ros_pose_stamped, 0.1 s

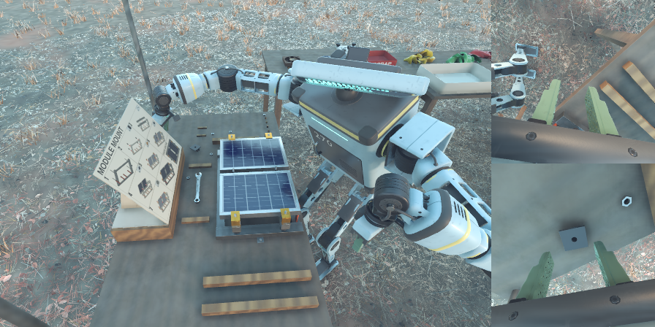R 587 -643 870, 14 -16 -98, 77 64 0, 54. L 365 331 988, 1 0 -100, 100 1 1, 34. Base. Camera 840 460 1643, -41 -60 -69, -82 57 0
right_pose: {position: {x: 0.5870, y: -0.6432, z: 0.8703}, orientation: {x: 0.420, y: 0.901, z: -0.044, w: 0.097}}
right_gripper: {position: 0.0542}
left_pose: {position: {x: 0.3649, y: 0.3313, z: 0.9885}, orientation: {x: 0.705, y: 0.709, z: 0.003, w: 0.005}}
left_gripper: {position: 0.0339}
base: {forward: 0.0000, left: 0.0000, turn_left: 0.000}

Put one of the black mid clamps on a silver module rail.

right_pose: {position: {x: 0.5914, y: -0.6456, z: 0.8618}, orientation: {x: 0.420, y: 0.901, z: -0.045, w: 0.101}}
left_pose: {position: {x: 0.3647, y: 0.3311, z: 0.9885}, orientation: {x: 0.704, y: 0.710, z: 0.003, w: 0.005}}
base: {forward: 0.0000, left: 0.0003, turn_left: 0.000}
